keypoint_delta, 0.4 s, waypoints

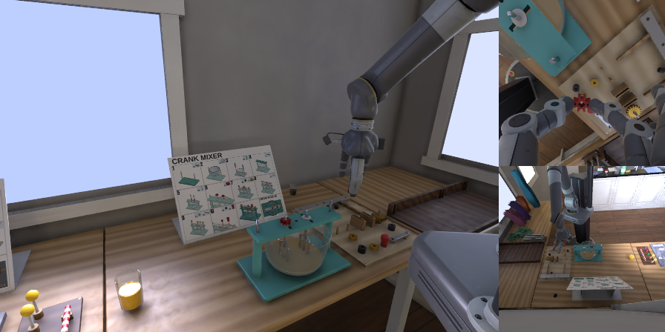R 318 317 749, 0 100 0, 29 0 96, 22, tips 0 -24 176, 30 106 171, 0 21 178, -30 114 166. Base. Camera 1342, 0 32 95, 100 -1 0

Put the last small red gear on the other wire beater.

R369487441502499511493500483t500503499i500500500m500494498r500500500 B500500500
